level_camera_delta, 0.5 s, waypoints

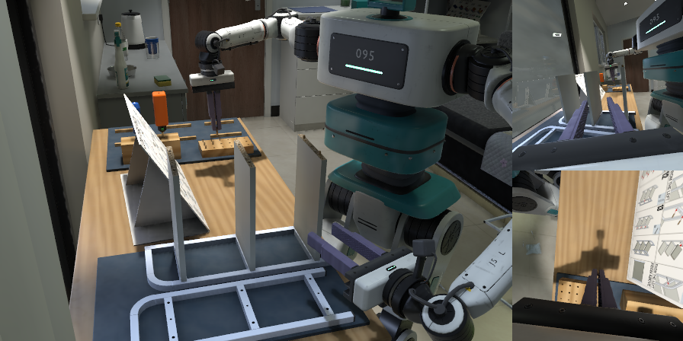R -123 521 1421, 6 100 -1, -97 5 -25, 4. L 127 477 729, -54 0 84, 84 -1 54, 45. Base. Camera 675, 0 43 90, 100 0 0

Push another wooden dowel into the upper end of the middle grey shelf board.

R527413326499506496496 L500500500 B500500500
